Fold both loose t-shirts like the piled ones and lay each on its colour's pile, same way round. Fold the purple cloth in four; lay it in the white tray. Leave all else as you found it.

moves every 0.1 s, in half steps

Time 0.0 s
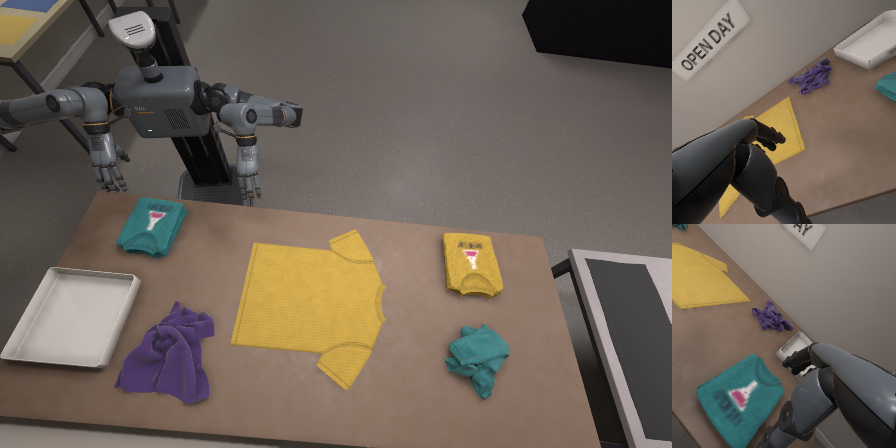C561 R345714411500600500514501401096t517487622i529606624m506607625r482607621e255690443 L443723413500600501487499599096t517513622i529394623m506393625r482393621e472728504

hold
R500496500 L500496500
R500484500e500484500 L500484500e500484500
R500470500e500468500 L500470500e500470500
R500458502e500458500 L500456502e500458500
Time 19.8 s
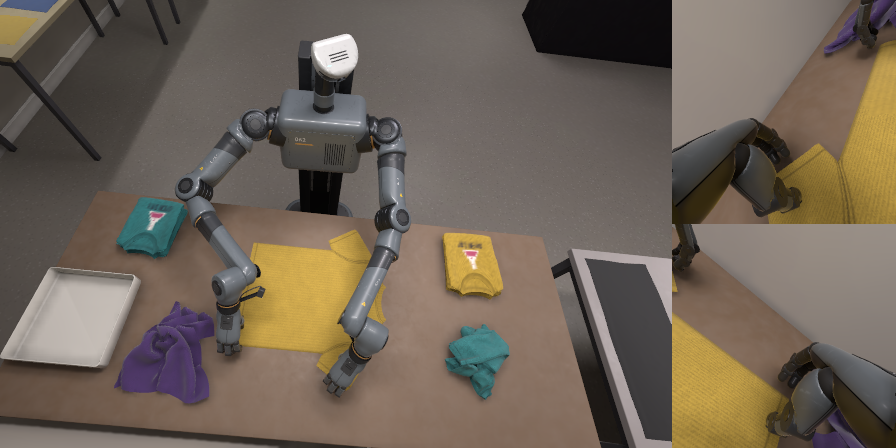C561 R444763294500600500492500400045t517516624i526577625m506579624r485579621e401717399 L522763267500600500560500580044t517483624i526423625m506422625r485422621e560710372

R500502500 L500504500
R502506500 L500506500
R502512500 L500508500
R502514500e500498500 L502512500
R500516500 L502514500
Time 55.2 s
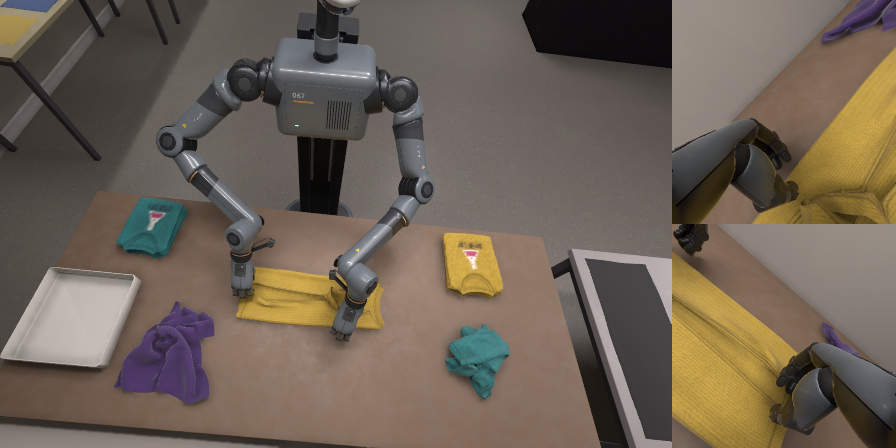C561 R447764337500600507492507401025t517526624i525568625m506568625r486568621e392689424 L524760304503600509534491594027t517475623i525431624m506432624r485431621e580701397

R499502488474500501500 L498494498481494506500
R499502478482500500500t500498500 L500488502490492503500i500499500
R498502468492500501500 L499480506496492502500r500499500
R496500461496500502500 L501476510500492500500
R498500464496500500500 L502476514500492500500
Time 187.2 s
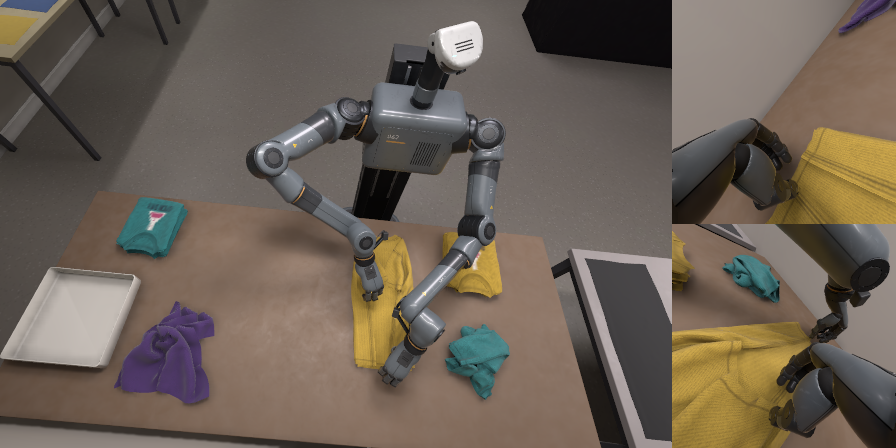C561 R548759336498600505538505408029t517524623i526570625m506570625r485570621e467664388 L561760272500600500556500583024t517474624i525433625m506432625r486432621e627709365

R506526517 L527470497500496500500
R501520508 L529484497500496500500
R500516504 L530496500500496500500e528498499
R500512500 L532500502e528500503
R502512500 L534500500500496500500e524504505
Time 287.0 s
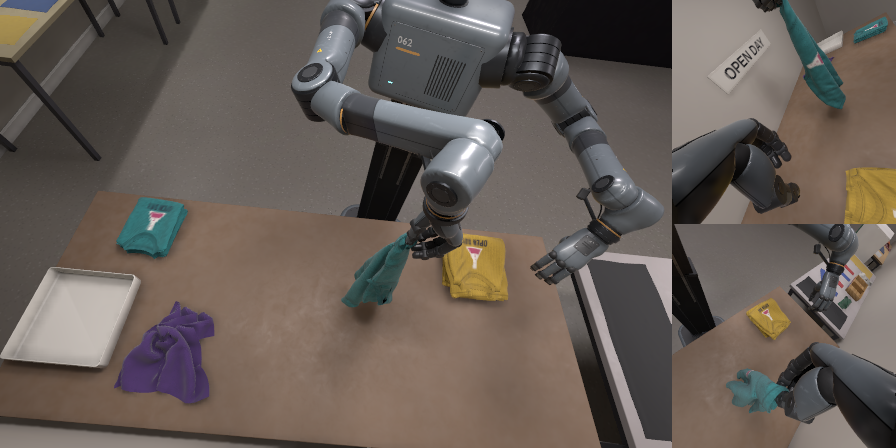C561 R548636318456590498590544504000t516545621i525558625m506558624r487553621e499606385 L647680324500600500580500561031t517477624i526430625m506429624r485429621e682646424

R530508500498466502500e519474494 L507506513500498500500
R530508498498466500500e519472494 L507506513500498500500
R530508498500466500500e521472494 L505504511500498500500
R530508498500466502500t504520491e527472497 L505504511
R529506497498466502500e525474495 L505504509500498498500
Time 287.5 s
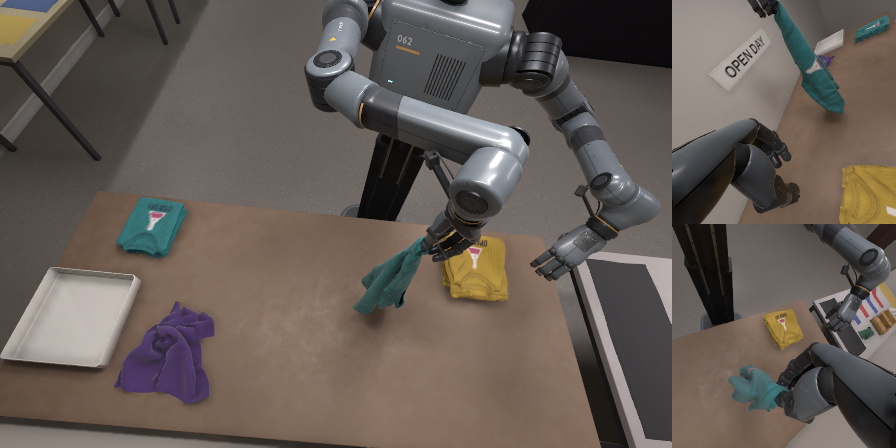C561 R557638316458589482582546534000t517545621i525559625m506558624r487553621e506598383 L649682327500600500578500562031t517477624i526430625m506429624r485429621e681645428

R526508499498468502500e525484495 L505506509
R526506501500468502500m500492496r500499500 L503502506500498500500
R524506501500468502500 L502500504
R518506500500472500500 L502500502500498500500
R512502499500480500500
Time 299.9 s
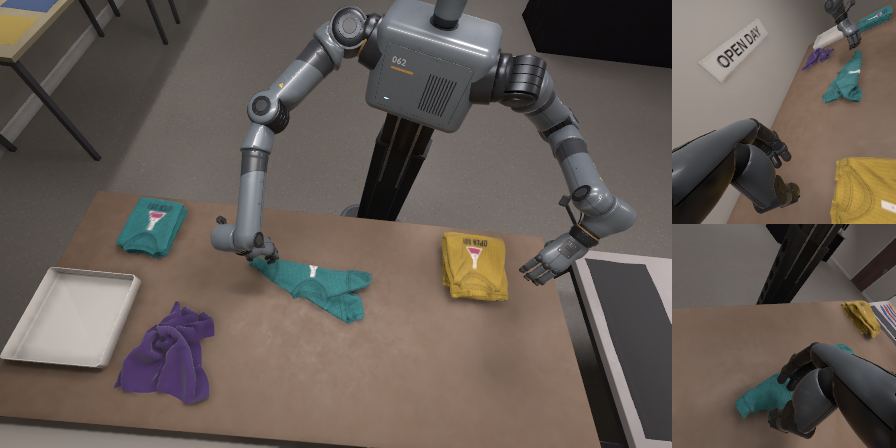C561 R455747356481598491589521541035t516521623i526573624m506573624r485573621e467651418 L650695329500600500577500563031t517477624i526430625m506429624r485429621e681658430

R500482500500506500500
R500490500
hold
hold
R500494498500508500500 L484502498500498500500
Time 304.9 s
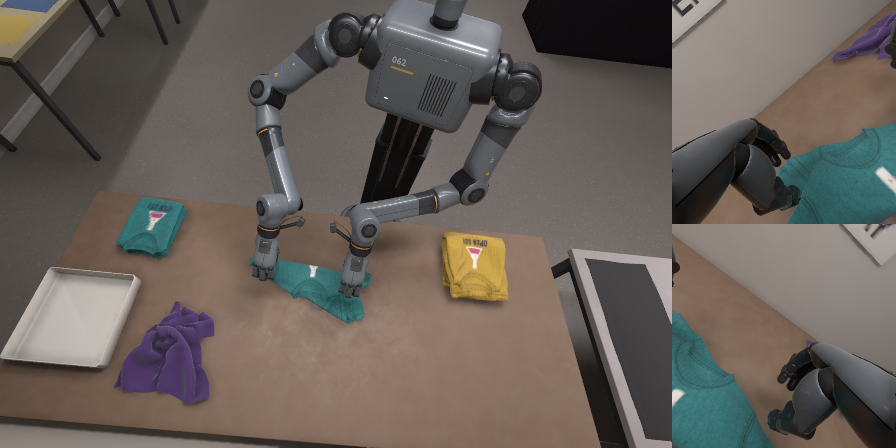C561 R468740342500600502478502402037t516520623i526573624m506574624r485574621e461662451 L526740331500600502517498598037t517480624i526426625m506427624r485427621e614686389

R503524490512502497500 L503522492516496498500e495490473
R503534490517502496500 L503528492520494498500e494486467
R501536490519502496500 L503530492522494499500e492482465
R501536490519504496500 L503530494522494499500e490482467
R503536492519504496500 L502530496522494499500e486482468
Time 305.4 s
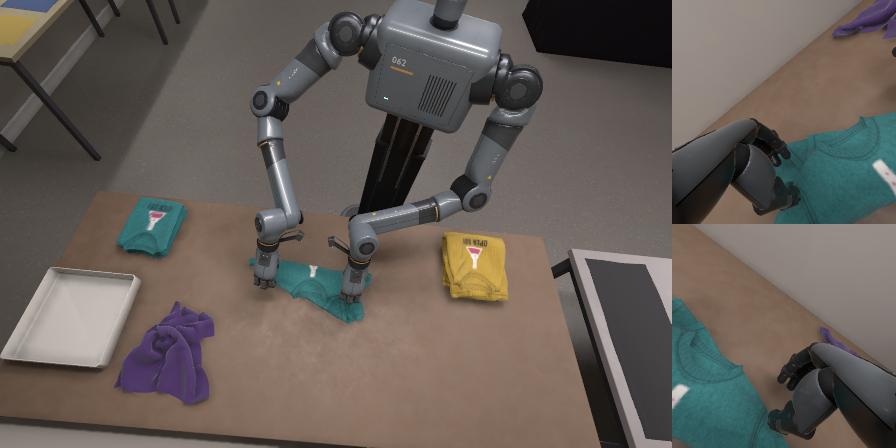C561 R469749340504598517476518405037t516520623i526573624m506574624r485574621e464663440 L527747330502598521511479597037t517480624i526426625m506427624r485427621e612682381

R505538495517502496500 L502530496523494497500e480486478
R502538496514502498500 L502532496520494498500
R502540498512502497500 L500534498516496498500
R502538498510500497500 L502536500514500498500
R502538500510500499500 L502534500514500500500
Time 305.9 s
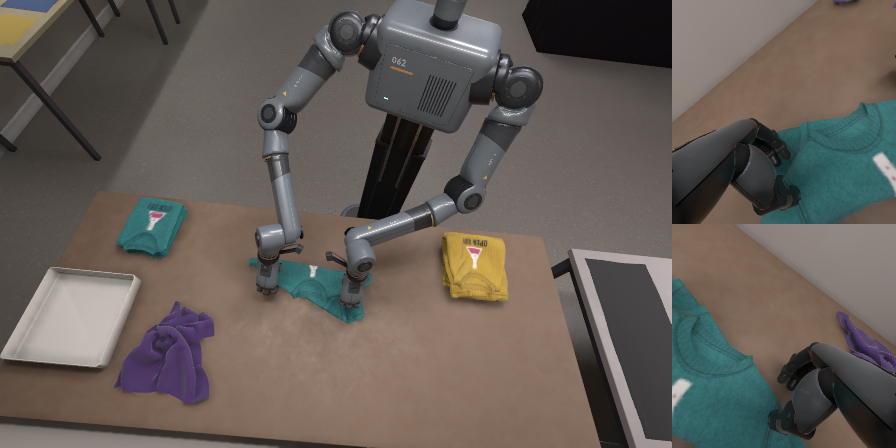C561 R470760340508595530476531408037t516520623i526573624m506574624r485574621e470665430 L528757329503593537507462592037t517480624i526426625m506427624r485427621e606679378

R502532500508500499500 L502530500512500499500
R502524500506500499500 L502522502508500501500
R500512498 L500510502
L500502500500500500500
L500500500
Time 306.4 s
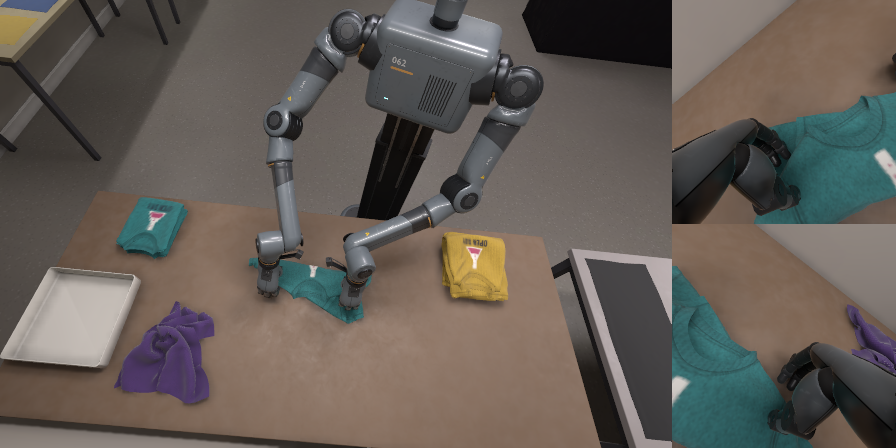C561 R470764340508594533477534409037t516520623i526573624m506574624r485574621e475666425 L528760329503591542507458590037t517480624i526426625m506427624r485427621e603678377

hold
hold
hold
R502500502t501502500i500501500r500498500 L502500502t500497500i500502500r500505500
R501500506t501507499i500498500m500498500r500496500 L501500506t500492499i500504499m500502500r501506500
R501500508t500504500i500497500m500496500 L501498506t500499500i500501500m500501500r500503500
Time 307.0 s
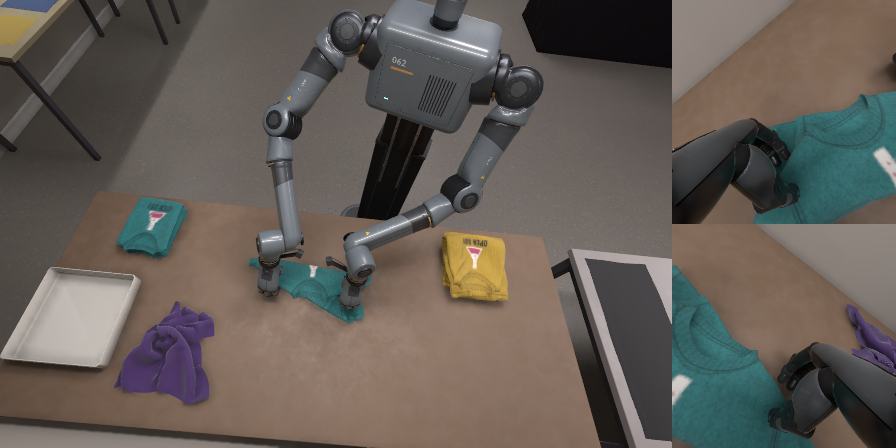C561 R470764341508594533476534409035t517522623i526573624m506573624r485572621e474666425 L528761330503591542507458590033t517477623i526428625m506427624r485430621e603678378

R501500506t500504500m500495500r500496500 L499498506t501493499i500504500m500503500r500503500
R502500504i500496500m500496500 L499500506t500500501i500501500m500502500r500501500
R504500504t500503500m500496500r500496500 L501500506t500497500i500505500m500505500r500503500
R503500506i500497500m500497500 L501500506m500505500
R501500506t500503500i500497500m500496500r500496500 L501500506t500496500i500504500m500505500r500503500
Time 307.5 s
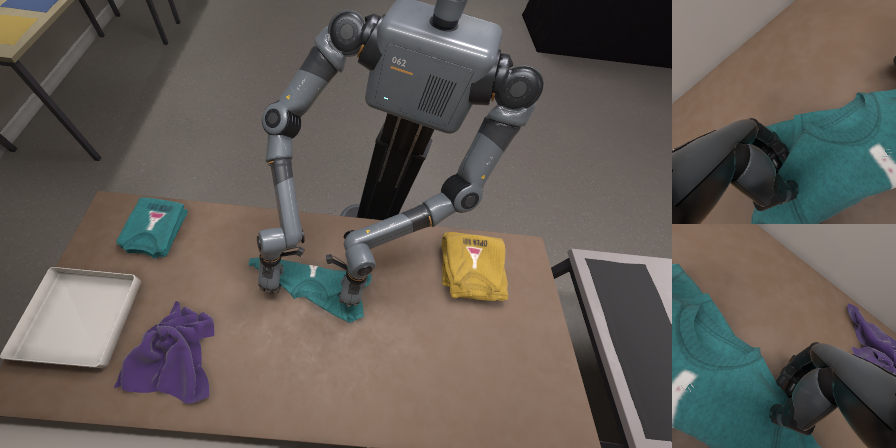C561 R471764342508594533476534409024t517527623i525568624m506567624r486566621e473666427 L528760332503591542507458590024t517473623i525433625m506432624r486434621e604679378

R501498508t500503500i500497500 L501498506t500498500i500501500m500501500r500504500
R501498506t500503500i500497500m500496500r500496500 L501496506t501488497i499507498m500503499r500504500
R501500506t500503500i500497500 L499496506t502478492i499513496m500506498r500504500
R501500506t500504500i500497500m500496500r500496500 L499496506t503475490i499515495m500508497
R501500506i500497500 L501496506t502483493m500506498r500502500
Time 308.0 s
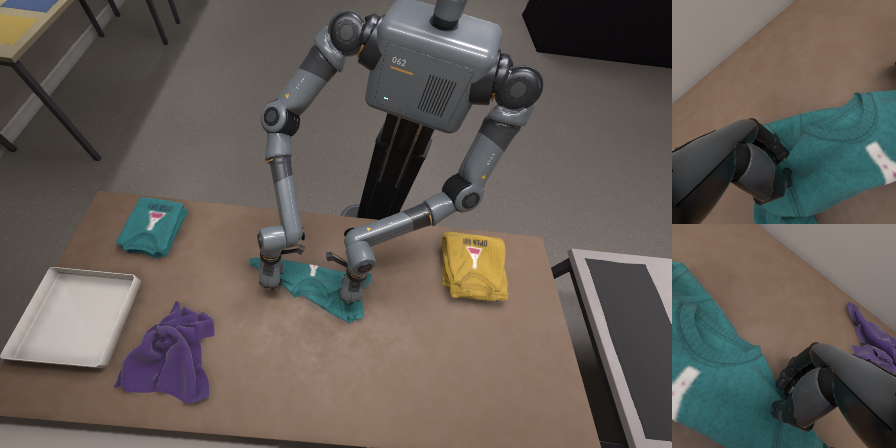C561 R471764344508594533476534409013t517532623i525563624m506561625r486561621e472666429 L529760333503591542507458590000t518457619i525442622m506441622r486440621e605680379

R502498504t500504500i500497500m500496500r500496500 L501496506i499509497m500504499r500502500
R502498504t500504500i500496500 Lt502487495i499510497r500502500
Rt500504500m500495500r500496500 L500498502t502486494i499512496m500504499r500503500
Rt500504500i500496500m500495500r500495500 L500496502t502486494
Rt500504500i500496500m500495500r500495500 Lt502485494i499513496m500504499r500503500
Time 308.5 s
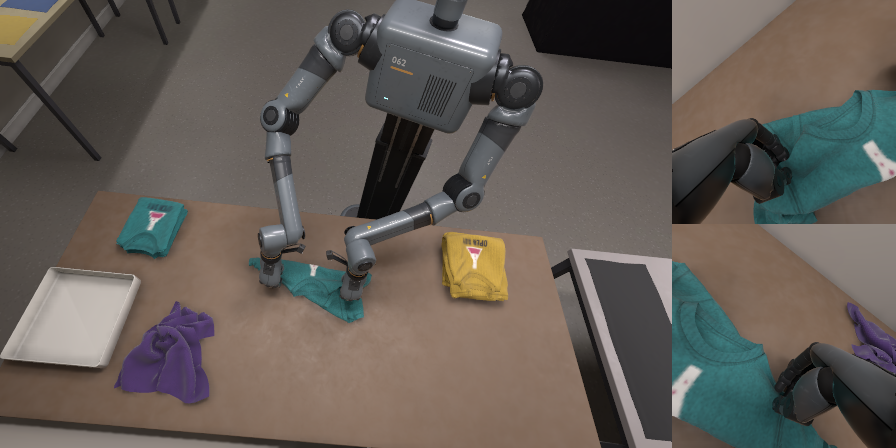C561 R471764345508594533476534409002t517538623i524558624m506554625r487555621e472666430 L529759334503591542507458590000t517456619i525441623m506443622r487443621e606680380

Rt500504500i500496500m500495500r500495500 Lm500504499
Rt500504500i500496500m500495500r500495500 Lt503484493i499514495m500505499r500502500
Rt500504500i500496500m500495500r500495500 Li499515494m500506498r500502500
Rt500504500i500495500 Lt503483492
Rt500505500i500495500
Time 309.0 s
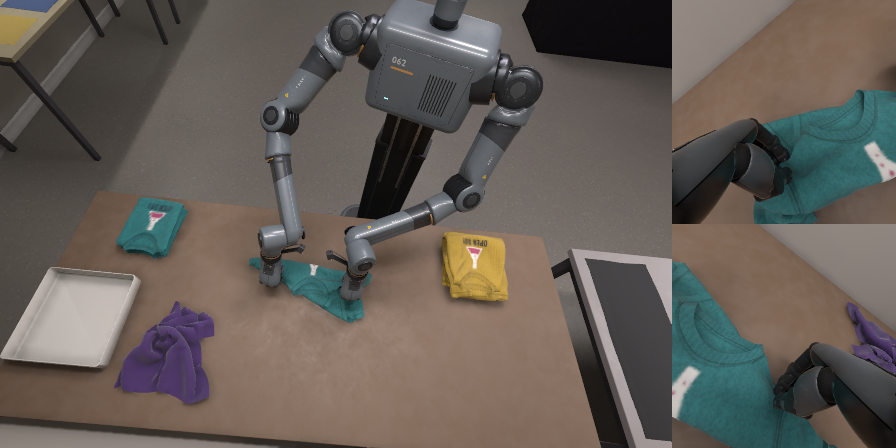C561 R471764345508594533476534409000t517541624i524553625m506549626r487548621e472666430 L529759334503591542507458590000t517456620i525442624m506444623r487446621e606680380

Rt500506499i499494499
Rt501514495i499492497m500495497
Rt503524490i499486494m500492496
Rt504531485i499482492m500490494
hold
L500498500
R500490502498500502500 L502492502498500500500
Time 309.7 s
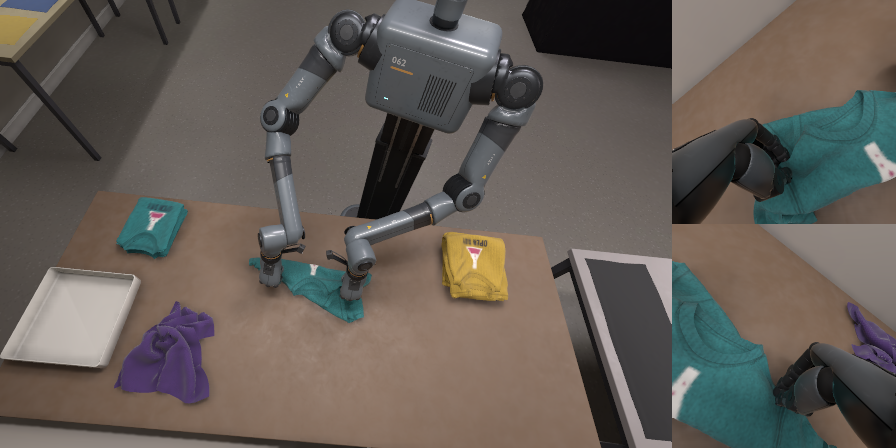C561 R471764345508594533476534409000t516544623i524551625m506549625r487547621e472666430 L529758334503591542507458590000t517456620i525442624m506443623r487446621e606680379

R502478504496500502500 L502484502496500500500
R501466506494500501500 L502474504492500501500
R501458506492500501500e470484529 L501466506488500501500e524504499
R502454504492498501500 L503464508488500501500e529500493
R502454504492498501500 L503464508488502501500e527500495
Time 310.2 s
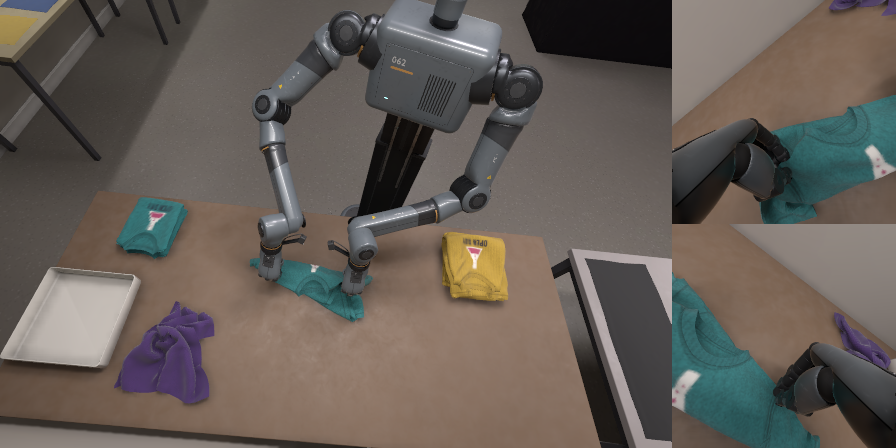C561 R471753346506596527476527407000t516544623i524551625m506549625r487547621e466663437 L529751336502594533508467594000t517455620i525442624m506443623r487446621e611681379

R502454502492498503500t501498500i500500499m500502499r500504500 L501462508486502500500e524502501
R502454502492498503500 L501462508486502500500
R502454504492496501500 L501460510486502500500
R502456504492496501500t502512495i499492497m500497498 L503462510486502500500
R500462502492498501500 L501468508488502501500
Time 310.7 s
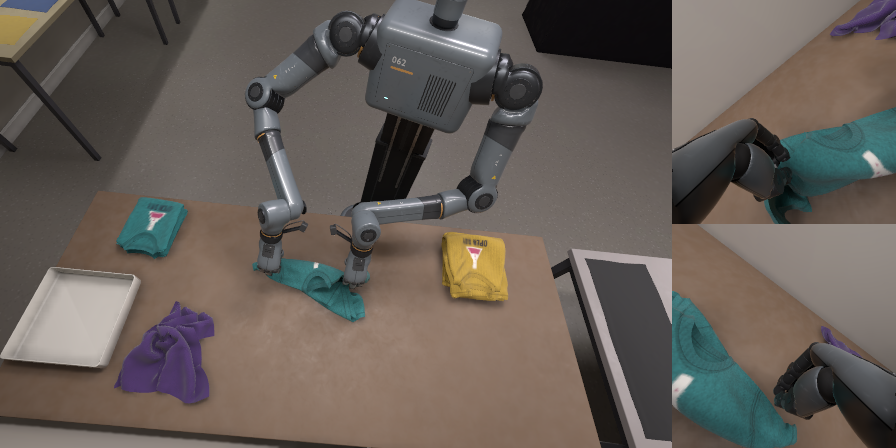C561 R471742346504598519478520404000t517543623i524553625m506551624r487551621e460659444 L529742338502598521510479597000t517455620i525442624m506443623r487446621e617682380

R502474502t500505499i500496499m500499500 L501476506492502501500
R500486500498498500500t500502499i500497499 L502488502496502502500
Rt500502499m500499500
Rt500501499i500498499m500500499
Rt500503499i500498499
hold
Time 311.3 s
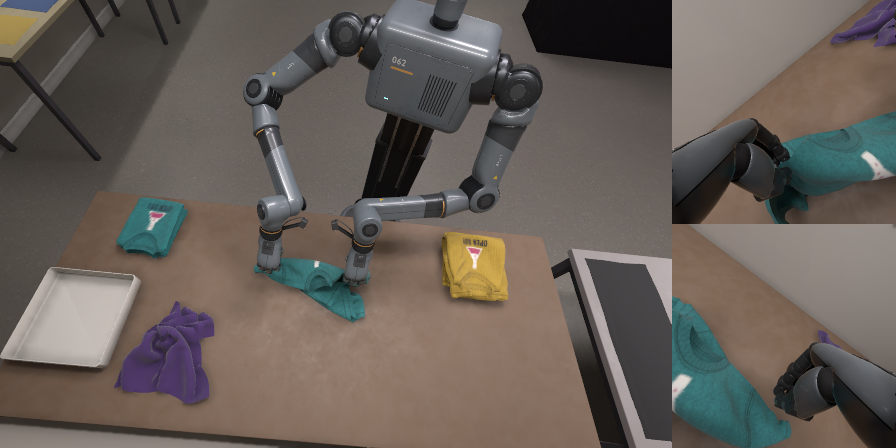C561 R471739346503598517479517404000t516542623i524553625m506551624r487551621e459658446 L529739338501598517511482598000t517455620i525442624m506443623r487446621e619682381

Ri500497499
Rm500499500
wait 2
R502504498i500498499
R502508496t500500499i500499500m500501500r500501500
R503512492498502500500t500493500i501506500m500507500r499506500
R505516491t500495500i500504500m500504500r500504500
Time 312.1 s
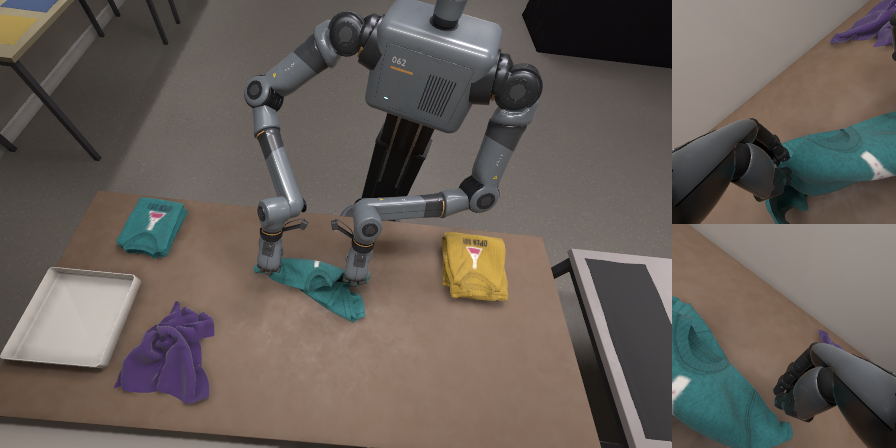C561 R472740345504599516478517404000t516541623i524554625m506553624r487553621e460659445 L529738338501598517511482598000t517455620i525442624m506443623r487446621e619682381

R507520491t500491500i501508500m500508500r499508500
R505522491500502502500t500496500i500504500m500504500r500504500
R505524491498502502500t500492500i501507500m500508500r499508500
R505526491t500496501i500503500m500504501r500504500
R507530491t501493500i501507500m500507500r499507500
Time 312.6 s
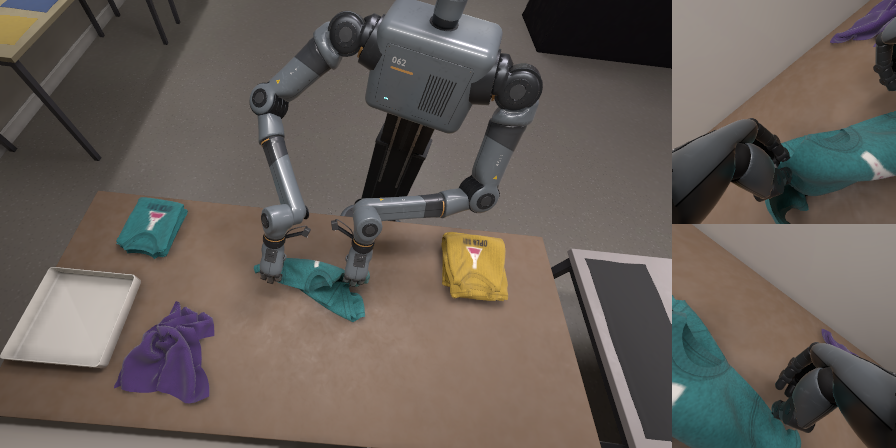C561 R473747342503599515477516404016t516531623i525563625m506563624r486563621e464663442 L529739338501598517511482598000t517455620i525442624m506443623r487446621e619682381

R509532491498502500500t501497500i500502500m500503500r500503500
R509536491t501495500i500505500m500505500r500505500
R509540491498502502500t500498500i500502500m500502500r500502500
R509540491t500496500i500504500m500504500r500504500
R509542495498502500500
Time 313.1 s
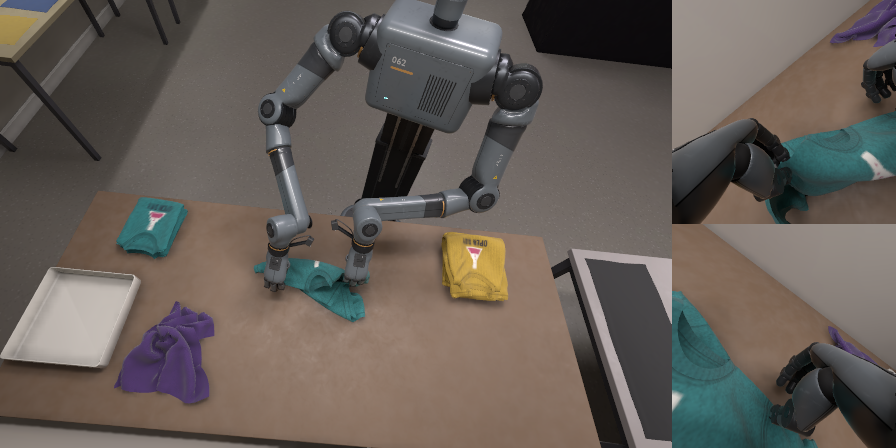C561 R475755340503599514476515404026t517526623i525568625m506568624r486568621e470668438 L529739338502598517511482598000t517455620i525442624m506443623r487446621e619682381

R504542496
R502540500r500501500
R502532500
R500522500
R500512500
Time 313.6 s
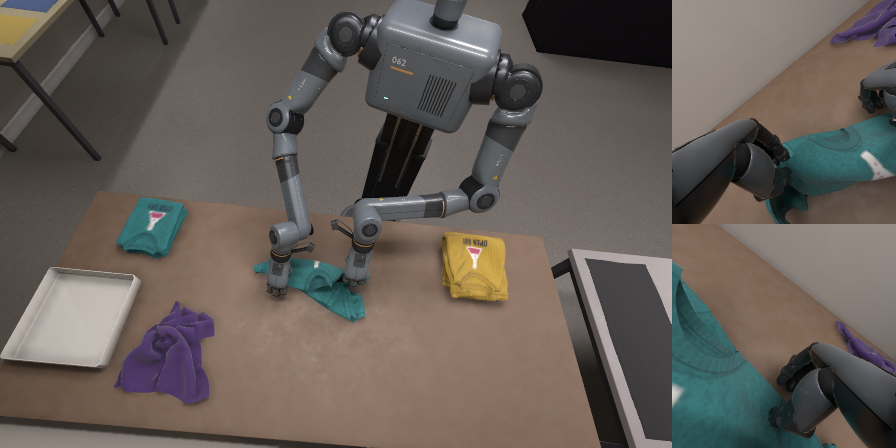C561 R476766339504599514475514404031t517523623i526571625m506571625r485571621e475672435 L529739338502598517511482598000t517455620i525442624m506443623r487446621e619682381

Lr500501500
hold
hold
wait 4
R500500504
R501502506
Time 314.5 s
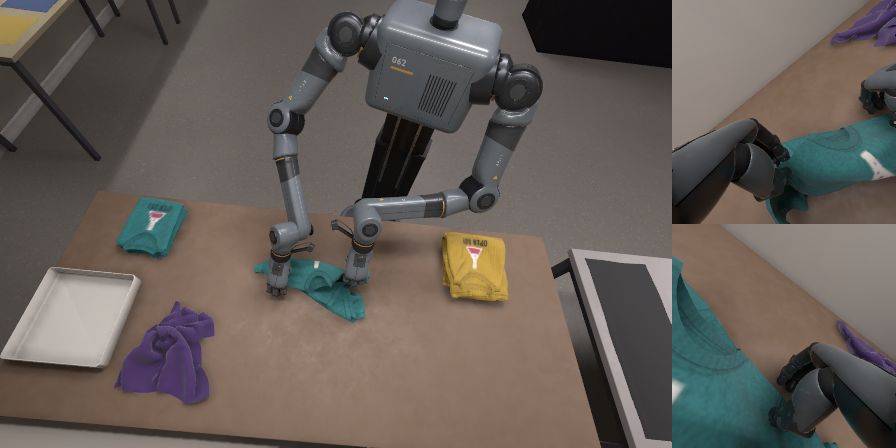C561 R476767340503599513475514404031t517523623i526571625m506571625r485571621e475672435 L529739338501598518511482598000t517455620i525442624m506443623r487447621e619682381

R501504506
R502504504
hold
R502504502
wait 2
R502504504t500501500i500499500r500496500
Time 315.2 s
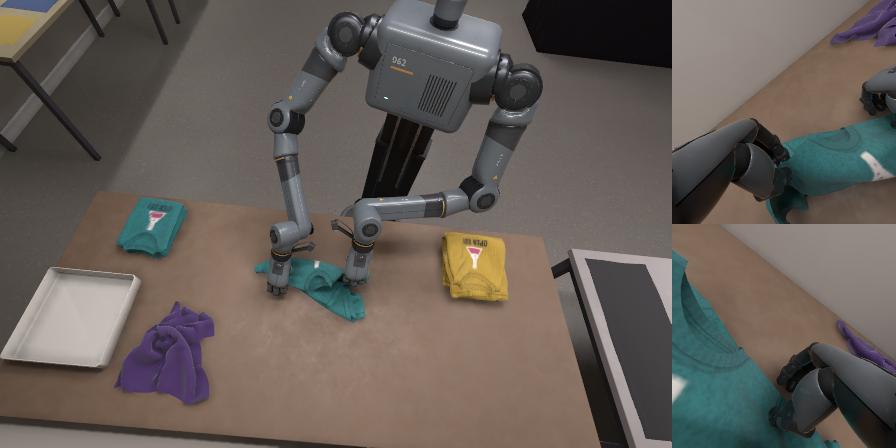C561 R476767340504599513475513404031t517523623i526571625m506571625r485571621e476672436 L529739338501598517511482598000t517455620i525442624m506443623r487447621e619682381

R501504506t500506499i500496499m500498499r501494500
R501504508t501514497i499491498m500496499e496496502
R501504508t501515497i499491498m500495499e496496502
R501502506t502519494i499489497m500494498r500498500e498500504
R501502506t502518493i499489497m500493498r500497500e497502506
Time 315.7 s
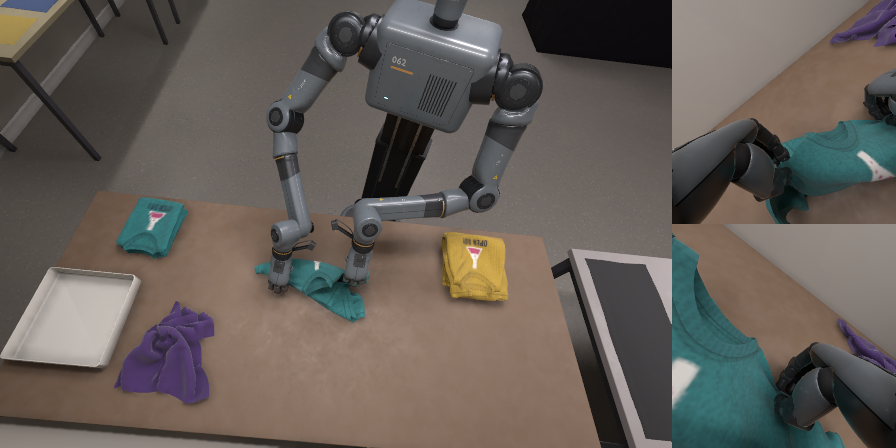C561 R477768342503599513475514404002t518543619i525558622m506564622r486564621e475672437 L529739338502598518511482598000t517455620i525442624m506443623r487447621e619682381

R501502506t502514495m500494499r500496500
R501502506i499492498m500495500r500496500
R501500506t501509497i499490497m500496500r500496500
R501500506t501509497m500496500r500496500
R501502506m500496499r500496500
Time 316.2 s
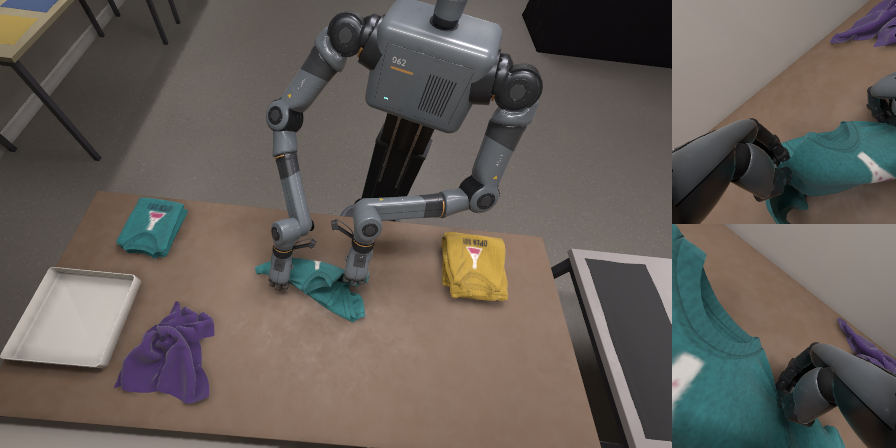C561 R477768344504599513475514404000t518546618i525558623m506559623r486559621e474672439 L529739338501598518511482598000t517455620i525442624m506443623r487447621e619682381

R501502506i499489497m500496499
R501502506m500496499r500498500
R501502506t502508497r500498500
Rt502506498i499492497r500498500
Rt501504500i499493498r500498500
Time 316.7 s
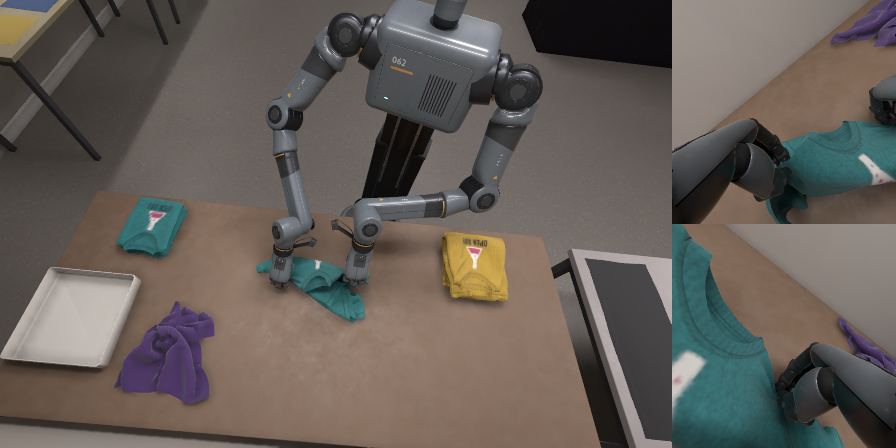C561 R477768345504599513475514404000t517546619i524556623m506556623r487554621e474672440 L529739338501598517511482598000t517455620i525442624m506443623r487447621e619682381

Rt501505499
Rt502507497i499492497m500497499r500499500
R500504502t502510495i499490496m500496499r500498500
Rt503515493i499488495m500494498
Rt503515493i499487495
hold
Rt503515493m500494498
Ri499487494r500499500
hold
Ri499486494m500494497
Rt504515492
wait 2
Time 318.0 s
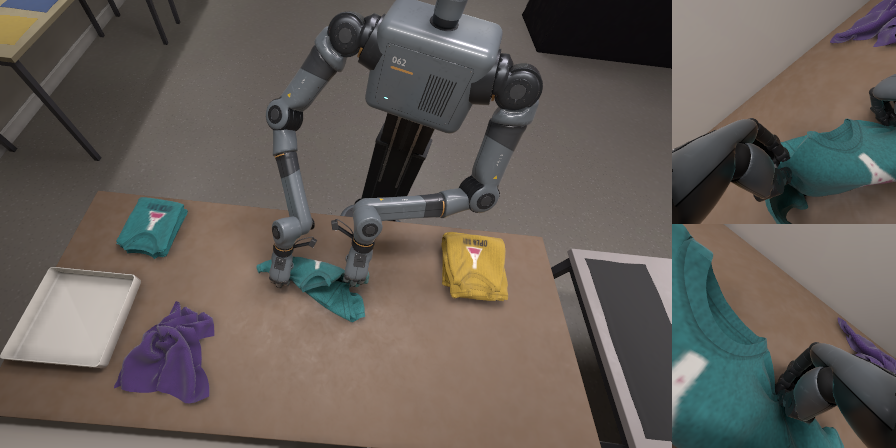C561 R477768345504599513475514404000t516548619i524554624m506555623r487551621e474672440 L529738338501598517511482598000t517455620i525442624m506443623r487447621e619682381

R497488506500500502500 L500498500498500500500
R495468507498498502500 L502498500
R491446509496498502500t504515493 L504494500496502500500
R489430509496498502500 L506488499494504499500
R491422507496496500500r500499500 L506484499494504501500
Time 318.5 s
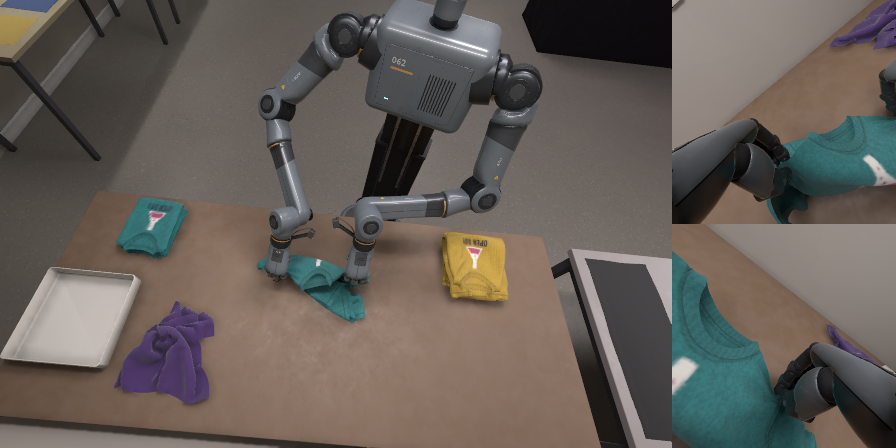C561 R476757346502599511476511404000t516548619i524554624m506554623r487551621e468669446 L530737338502599514513485598000t517455620i525442624m506443623r487447621e620682380

R493422505494496499500m500493497e461464526 L506482497494502501500
R496424504494498501500e465464524 L505478495494502501500
R496424502494498501500t504516492 L503476494494504501500
R498422500492498501500 L503468494490508501500
R502422498490498503500 L503458492486510502500
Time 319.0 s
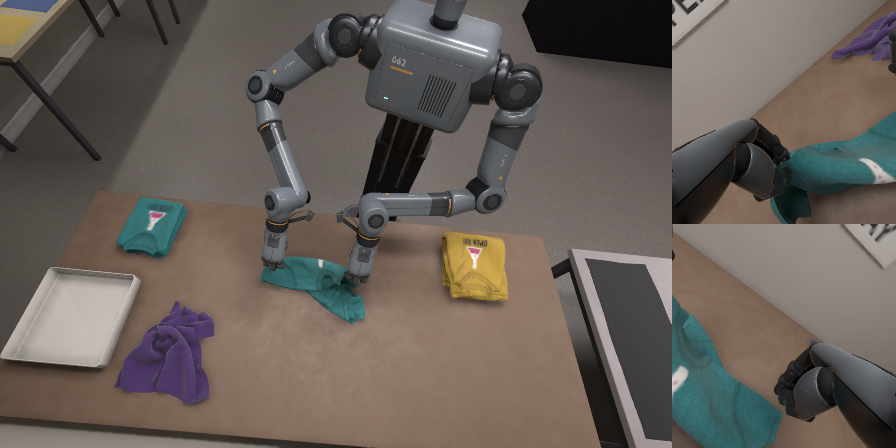C561 R474734347500600503478503402000t516549619i524554624m506552623r487550621e460660453 L531730336501600506518494598000t517455620i525442624m506443623r487447621e623681379

R502422498487498505500i499485494 L501448488483510504500i499516494e520490482
R502420496485498504500r500501500 L500440484483510504500
R501422494486498502500 L502434482484510502500m500506498
R501422490488500503500 L500428480484512502500
R501426490488500503500t503513494i499486494m500495498 L501428478483512504500t503482492
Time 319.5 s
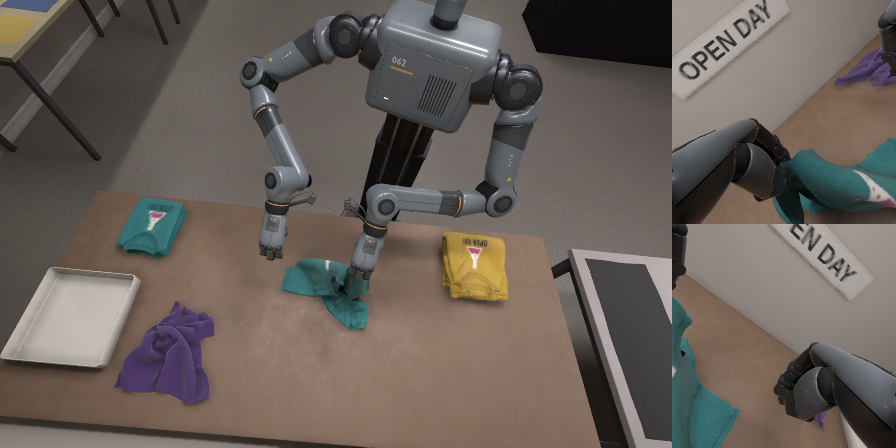C561 R474713345497599490479490403000t516549619i524554624m506552623r487551621e455654459 L530712331498600491528509595000t517456620i525442624m506444623r487447621e627678375

R501428488486498502500t502505498i499492497m500498500e487476509 L501430476483510504500e515480476
R501430488487500505500t501497501i500496499m500501501e487476505 L501434474486508502500i499516494
R504430484487502505500t500492502i500499500m500502501 L503436472486508502500m500506497r500501500
R505432478488502503500i500499500m500502501 L504436468488506503500t503482491i499517493
R507430475488504503500t500494501 L504432464487504505500m500507497
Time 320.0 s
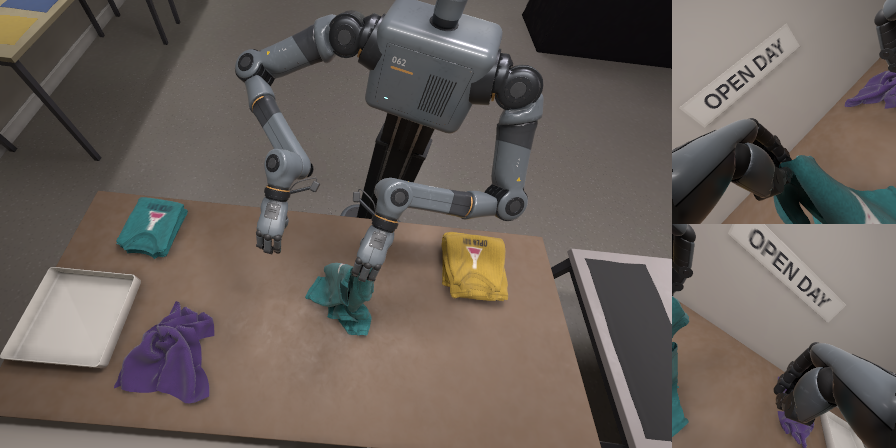C561 R475694340493597478479477405000t516542621i524554625m506554625r487551621e453650460 L531694323493597478534523591000t517455620i524442625m506444624r487448621e630674369

R508430469489504505500 L507434461487504505500
R510434465489504505500t501509497i500494498m500497499 L509432457487504505500
R511434459488504503500t500495502i500499500m500498500 L508434453490504503500t503481491e507472471
R509438457488504503500t500496502i500499500m500498500 L508436451490504503500
R507442455489504505500t500497502 L506438448487504505500
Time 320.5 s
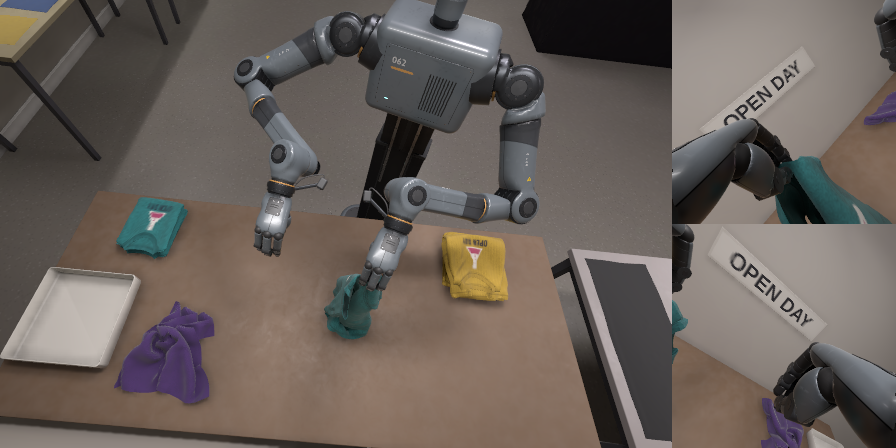C561 R477677330489594469477467408000t516539622i524553625m506553625r487551621e453650451 L532678311490595470536532587000t517455621i524442625m506444624r487448621e632667362

R508446453489504505500i500499500m500499500e505498454 L504442448487504505500
R506450452487504505500t500502500e505496456 L502450446488504503500
R504454452488504503500t501503501i500499500m500499500 L503454444487504505500
R500460450488504503500t501502499i500498499m500499499 L499460441487504505500
R498472464490502503500t502513496i499491497m500496498 L497472457489502505500
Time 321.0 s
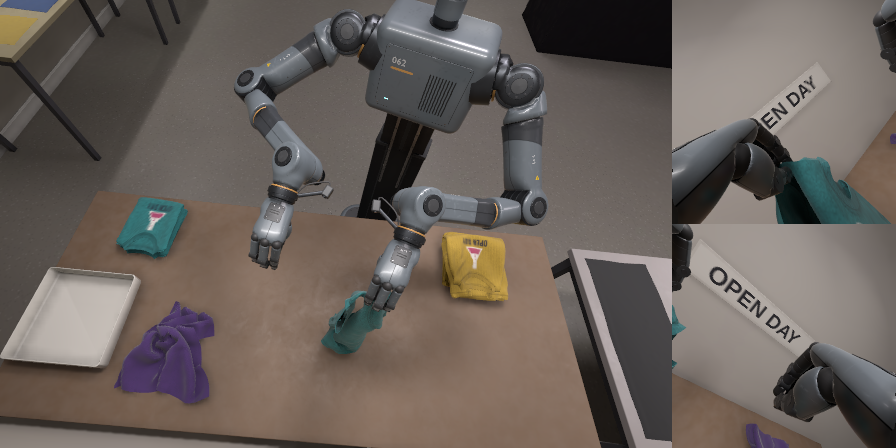C561 R477664315484590459475456414000t516540623i524552625m506551624r487551621e455649439 L532664294484590459538544581000t517455621i525442625m506444624r487448621e632662357

R500490486t503523490i499485494m500493496
R498498500498500502500t503518493i499489495m500495497
Rt502508497i499494497m500497499
Rt501499500i500499500m500500501
R502500500
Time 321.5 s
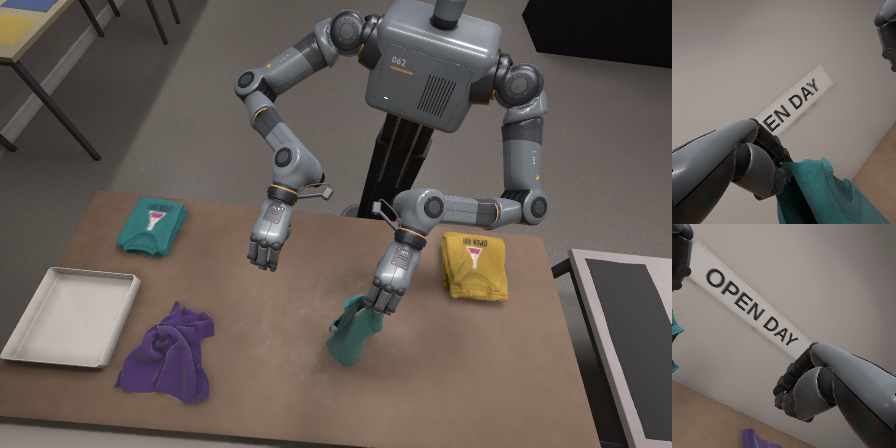C561 R477663315483589458475455414000t516541623i524552625m506551625r487551621e456650438 L532663294484589458538545581000t517455621i524442625m506444624r487448621e632661357

L500500498
R500500500t500501499m500499499
hold
hold
hold
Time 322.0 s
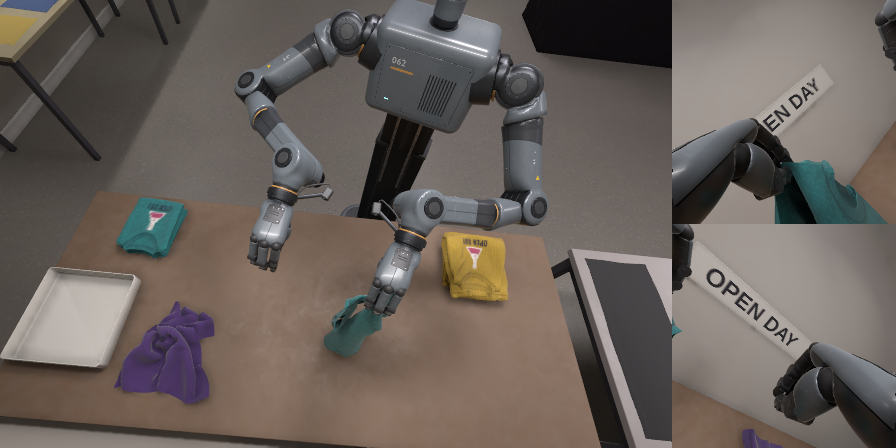C561 R477663315484589458475455414000t516540623i524551625m506550624r487551621e456650438 L532663293484589458538545581000t517455621i525442625m506444624r487448621e632661356

R500500500
Rt501503499
hold
hold
Ri500498499
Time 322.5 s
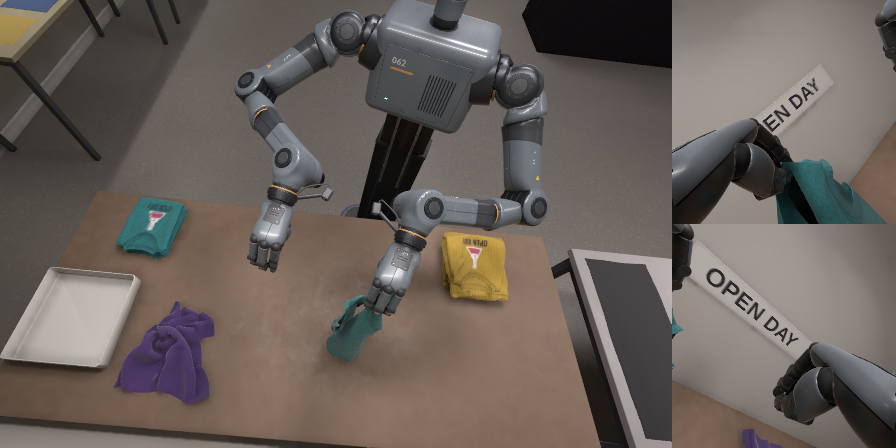C561 R477663315483589458475455414000t516540622i524551625m506550624r487551621e456650438 L532663293484589458538545581000t517455621i524442625m506444624r487448621e632661356

hold
Rt501503500
hold
hold
hold
